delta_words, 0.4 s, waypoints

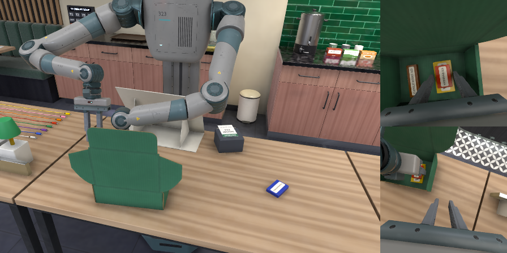R -367 573 909, -2 97 -25, -100 -1 4, 32. L -225 689 778, -1 98 -21, -100 0 5, 63. Base. Camera 724, 2 48 87, 100 -4 0

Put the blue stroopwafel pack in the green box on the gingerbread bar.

L right 19 up 102 cw 1 open 10
